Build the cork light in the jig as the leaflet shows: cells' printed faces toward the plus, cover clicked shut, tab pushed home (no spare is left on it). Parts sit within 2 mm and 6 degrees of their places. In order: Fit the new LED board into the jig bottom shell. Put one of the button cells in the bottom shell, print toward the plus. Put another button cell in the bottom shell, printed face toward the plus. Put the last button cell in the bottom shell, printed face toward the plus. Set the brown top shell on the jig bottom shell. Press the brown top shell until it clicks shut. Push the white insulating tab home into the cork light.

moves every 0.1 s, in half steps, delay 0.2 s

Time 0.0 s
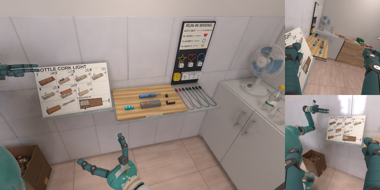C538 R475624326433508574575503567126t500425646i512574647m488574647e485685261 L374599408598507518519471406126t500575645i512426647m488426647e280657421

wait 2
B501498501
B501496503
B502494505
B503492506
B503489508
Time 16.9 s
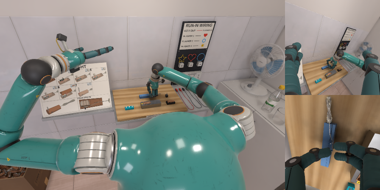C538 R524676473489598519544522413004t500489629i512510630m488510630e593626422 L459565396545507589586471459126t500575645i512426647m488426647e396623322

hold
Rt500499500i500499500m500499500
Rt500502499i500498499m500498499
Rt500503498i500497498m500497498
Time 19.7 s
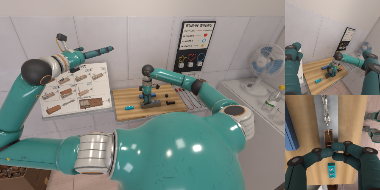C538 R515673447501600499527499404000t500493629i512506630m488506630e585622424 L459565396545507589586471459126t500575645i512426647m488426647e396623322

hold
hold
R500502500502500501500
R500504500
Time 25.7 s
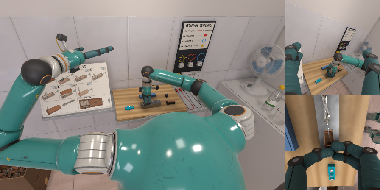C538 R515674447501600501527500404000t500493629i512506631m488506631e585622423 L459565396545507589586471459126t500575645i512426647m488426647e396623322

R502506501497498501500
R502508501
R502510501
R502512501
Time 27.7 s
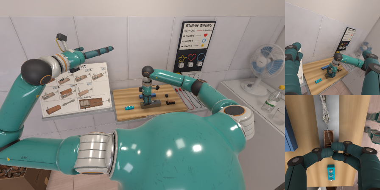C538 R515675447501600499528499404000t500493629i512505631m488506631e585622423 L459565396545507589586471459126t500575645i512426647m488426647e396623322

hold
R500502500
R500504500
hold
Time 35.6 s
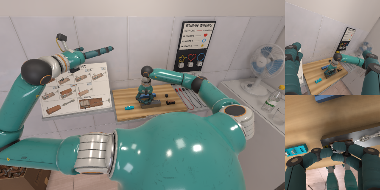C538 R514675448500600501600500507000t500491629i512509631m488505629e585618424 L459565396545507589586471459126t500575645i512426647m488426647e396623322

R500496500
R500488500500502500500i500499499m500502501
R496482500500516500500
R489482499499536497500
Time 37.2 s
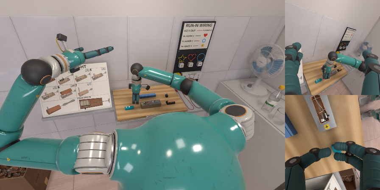C538 R498670445500600500479500402004t500489629i512510631m488509630e567620421 L459565396545507589586471459126t500575645i512426647m488426647e396623322

R477502497496596503500
R479504496498584504500
R481510497498566504500
R483518498497548505500
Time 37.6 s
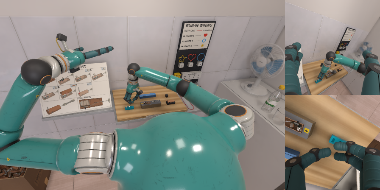C538 R493670444498600499419498441004t500489629i512510631m488509630e563622419 L459565396545507589586471459126t500575645i512426647m488426647e396623322

R488524498498532504500
R490526497498522504500
R492520498499512502500
hold
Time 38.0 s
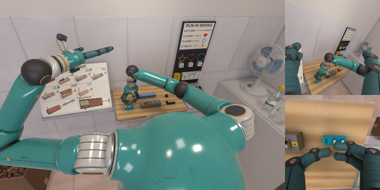C538 R489674444495600499405495470004t500489629i512510631m488509630e561625417 L459565396545507589586471459126t500575645i512426647m488426647e396623322

hold
hold
R499508502501500503500
R498516504
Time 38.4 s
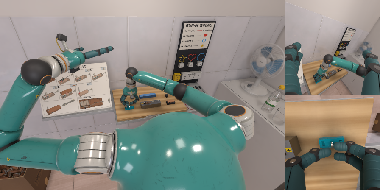C538 R489676444495600499404494474004t500489629i512510631m488509630e561625417 L459565396545507589586471459126t500575645i512426647m488426647e396623322

R499518502
R499514502
R500510500
hold
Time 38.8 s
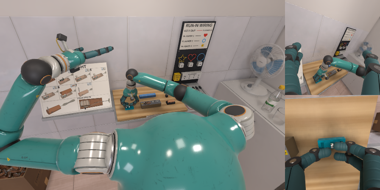C538 R488679444494600499404494474004t500489629i512510631m488509630e561627417 L459565396545507589586471459126t500575645i512426647m488426647e396623322

hold
Rt500504500i500496500m500497500
Rt500505500m500496500
Ri500496500m500496500
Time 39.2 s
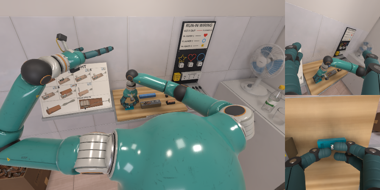C538 R488680444494600499404493474002t500490629i512509630m488509630e561627417 L459565396545507589586471459126t500575645i512426647m488426647e396623322

Rt500500499i500499500m500501500
Rt500501498i500498498m500500499
Rt500502498i500497498
Rm500498499
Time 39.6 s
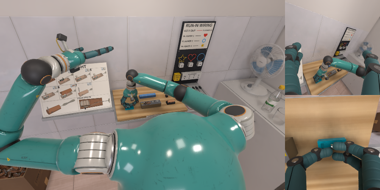C538 R488680444493600499404493474000t500491629i512508631m488507630e561627417 L459565396545507589586471459126t500575645i512426647m488426647e396623322

hold
Rm500499500
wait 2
R500492500
R500482500498498499500
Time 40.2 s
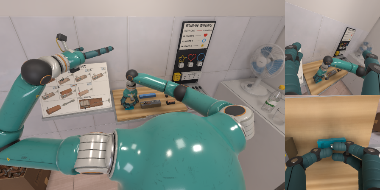C538 R488680444493600499404493474000t500491629i512508630m488506629e561627417 L459565396545507589586471459126t500575645i512426647m488426647e396623322

R504470502500484496500
R510464503502466492500
R519460503503442490500
R525464504505420491500
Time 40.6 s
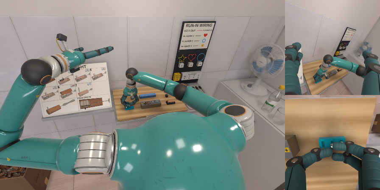C538 R489675444496600498406495466000t500491629i512508631m488506629e560623418 L459565396545507589586471459126t500575645i512426647m488426647e396623322

R527478505503408495500
R531492505499402497500e527496509
R531500505498400499500
R531500505500400500500
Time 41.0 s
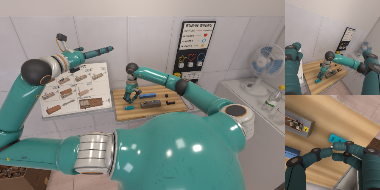C538 R495669445501600500441501419000t500491629i512508631m488506629e564619420 L459565396545507589586471459126t500575645i512426647m488426647e396623322

R531500505499402502500
R531500505497402501500
R531500505498400499500
R529498506500400500500
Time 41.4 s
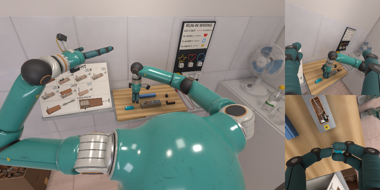C538 R501669446501600499511499401000t500491629i512508631m488506629e572618422 L459565396545507589586471459126t500575645i512426647m488426647e396623322

R527498505500400500500
R527500505500400500500
R525500504499404502500
R524500506497410501500
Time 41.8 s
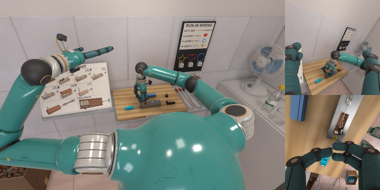C538 R508669447502600500576499435000t500491629i512508631m488506629e578616424 L459565396545507589586471459126t500575645i512426647m488426647e396623322

R521504504498424499500
R519508503500440500500
R519512503500458500500
R518514505500472500500
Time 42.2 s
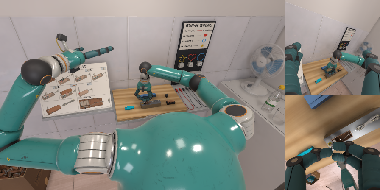C538 R513670448502600499600498491000t500491629i512508631m488506629e583615424 L459565396545507589586471459126t500575645i512426647m488426647e396623322

R511512501500486500500
Ri500496498
R500500500
hold
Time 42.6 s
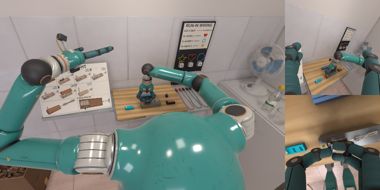C538 R515672448501600499600499508000t500491629i512508631m488506629e585616424 L459565396545507589586471459126t500575645i512426647m488426647e396623322

hold
R500502500502498501500
R498506499504496502500
R499508497
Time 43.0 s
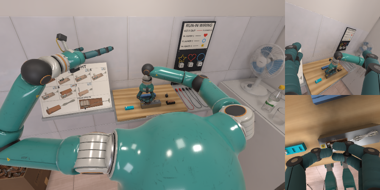C538 R515672448501600500600499509000t500491629i512508631m488506629e585616424 L459565396545507589586471459126t500575645i512426647m488426647e396623322

R500506500
R500506500
R498506499
R498506499
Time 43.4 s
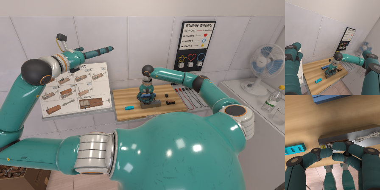C538 R515674448501600501600499510000t500491629i512508631m488506629e586617424 L459565396545507589586471459126t500575645i512426647m488426647e396623322

hold
R500502500
hold
hold
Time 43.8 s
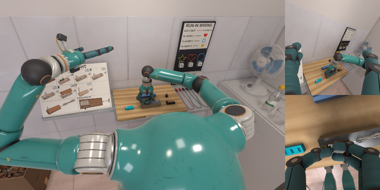C538 R515674448501600501600499510000t500491629i512508631m488506629e586617424 L459565396545507589586471459126t500575645i512426647m488426647e396623322

Rt500501500i500498499
Rt500499500i500499500
Rt500498500i500502500m500502500
hold
Rm500503500
Rm500503501
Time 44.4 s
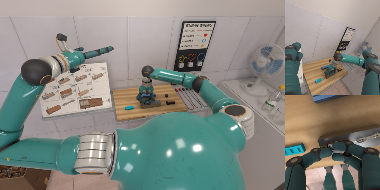C538 R515674448501600501600499510000t500490629i512509631m488506629e586617424 L459565396545507589586471459126t500575645i512426647m488426647e396623322

R498496499
R497486501
R484480496499496502500
R463480490497494501500
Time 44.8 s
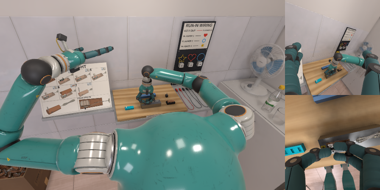C538 R515673448501600501600499510003t500489629i512510631m488509630e585617424 L459565396545507589586471459126t500575645i512426647m488426647e396623322

R434486479498490499500
R408492473500486500500
R402500472500484500500
R414504474500484500500
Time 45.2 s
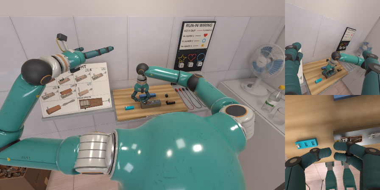C538 R502670444500600500599500517003t500489629i512510631m488509630e573615423 L459565396545507589586471459126t500575645i512426647m488426647e396623322

R436510480500488500500
R457516487502494501500
R474522493502498501500
R484526496
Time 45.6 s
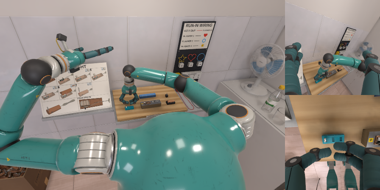C538 R487672440501600500597499526003t500489629i512510631m488509630e558614419 L459565396544507589586471459126t500575645i512426647m488426647e396623322

R488522496
hold
hold
hold
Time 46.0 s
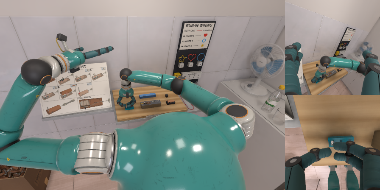C538 R484676439500600500597500526003t500489629i512510631m488509630e555616417 L459565396545507589586471459126t500575645i512426647m488426647e396623322

R501508503500498500500
R501516503502498501500
R499520502
R499516502
R500510500
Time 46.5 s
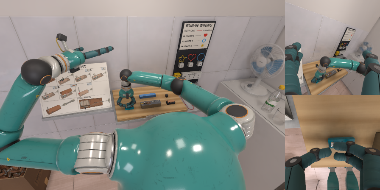C538 R485678440500600501596500527003t500489629i512510631m488509630e556617417 L459565396545507589586471459126t500575645i512426647m488426647e396623322

hold
hold
Rt500504500i500496500m500496500
Rt500505500i500495500
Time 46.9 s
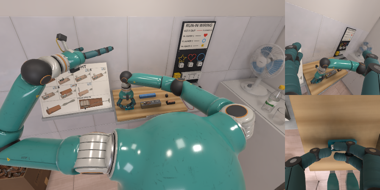C538 R485680440500600501596500527003t500489629i512510631m488509630e556618417 L459565396545507589586471459126t500575645i512426647m488426647e396623322

Ri500495500m500496500
Rt500500499i500499499m500501500
Rt500502497i500497497m500500499
hold
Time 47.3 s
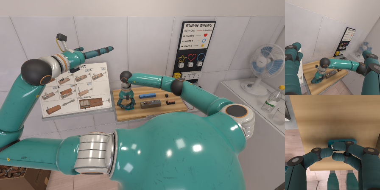C538 R484680440500600501596500527000t500492630i512508632m488506630e556618417 L459565396545507589586471459126t500575645i512426647m488426647e396623322

Rt500503498i500496497m500498499
R500498500t500503499i500496498
R500492500
R500482500
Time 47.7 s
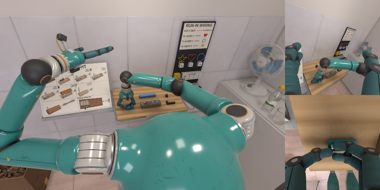C538 R485680440500600501596500527000t500492629i512509631m488505629e556618417 L459565396545507589586471459126t500575645i512426647m488426647e396623322

R504472500e503494504
R514466503499502497500
R536462509499506497500
R556462518501510498500
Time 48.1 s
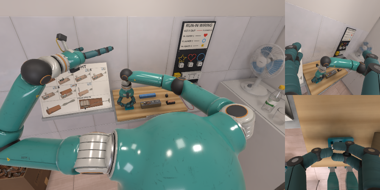C538 R486675440501600501597499526000t500492629i512509631m488505629e557616418 L459565396545507589586471459126t500575645i512426647m488426647e396623322

R577476522501512494500
R586490524504514488500
R581500522507516477500
R569502520509514469500
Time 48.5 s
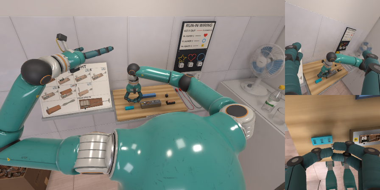C538 R501669444505600502598495518000t500492629i512509631m488505629e569614422 L459565396545507589586471459126t500575645i512426647m488426647e396623322

R549504514509510469500
R536508509508506472500e482476500
R524512506507504474500e472470497
R518512505507502477500e470476493
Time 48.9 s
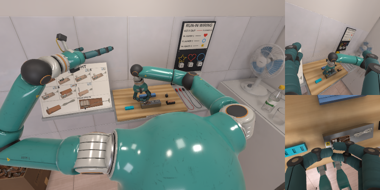C538 R513670448527596508596473509000t500492629i512509631m488505629e569610423 L459565396545507589586471459126t500575645i512426647m488426647e396623322

R508508502503500486500e479488493
R502502501501500494500
hold
hold
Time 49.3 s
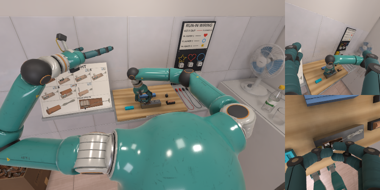C538 R516672449538592510592462507000t500492629i512509631m488505629e565607422 L459565396545507589586471459126t500575645i512426647m488426647e396623322

R500504500
R500508500499498502500
R500510500t500502499i500495497
R500508500499500502500
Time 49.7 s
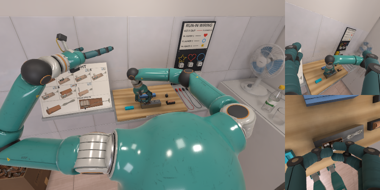C538 R516672449537592510592462507000t500492629i512509631m488505629e565607422 L459565396545507589586471459126t500575645i512426647m488426647e396623322

R498504499500500504500
R497502501499500511500
R499500502496500516500
R502500501493500521500
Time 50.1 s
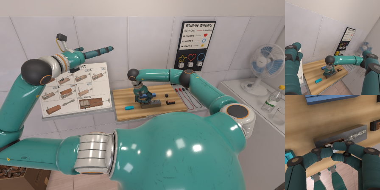C538 R515674449533594510594466508000t500492629i512509631m488505629e567608422 L459565396545507589586471459126t500575645i512426647m488426647e396623322

R502500501493500526500
R504502502492500528500
R504502502492500525500
R504502500493500523500
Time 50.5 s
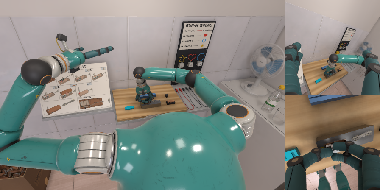C538 R516674449516599505598483509000t500492629i512509631m488505629e577609424 L459565396545507589586471459126t500575645i512426647m488426647e396623322

R504502500494500520500
R504504502496500516500
hold
hold
